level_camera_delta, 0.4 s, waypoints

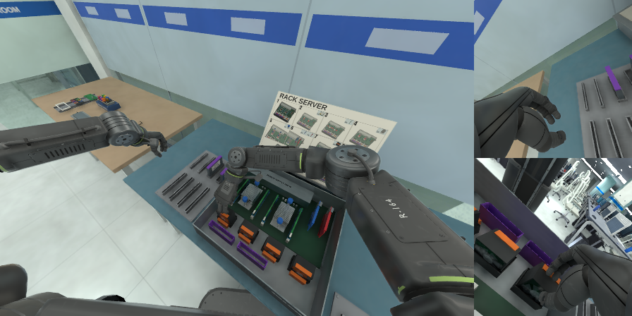R -31 549 278, 0 100 1, -57 0 -82, 25, tips 12 20 104, 20 58 105, 6 58 105, -8 33 56, -18 33 50. L -288 419 435, 0 100 0, -8 0 -100, 18, tips 13 -24 104, 20 -54 105, 6 -55 105, -8 -34 56, -18 -33 50. Base. Camera 635, 0 72 69, 100 0 0

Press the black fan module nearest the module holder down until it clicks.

R501502502500500500476t502521493i499489497m499489497r500501498l500500499 L500500500500500500501t500499500i500499501r500500500l500500500 B500500500
